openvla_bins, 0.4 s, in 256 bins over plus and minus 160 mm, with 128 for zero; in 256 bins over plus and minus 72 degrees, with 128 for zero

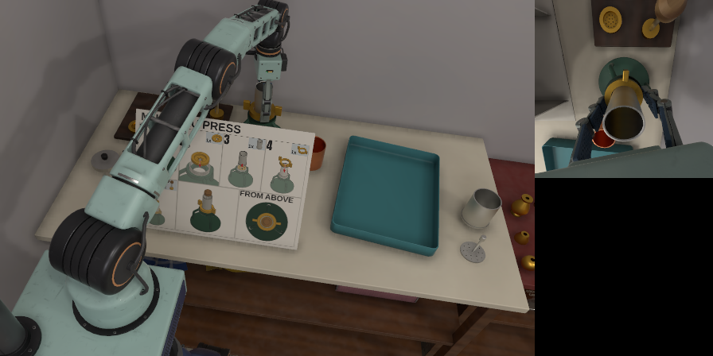R -13 -205 1292, -8 66 74, -13 -75 65, 75. Base. Camera 964, 6 -66 -75

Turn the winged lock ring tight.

128 128 128 121 188 195 119 128 128 128
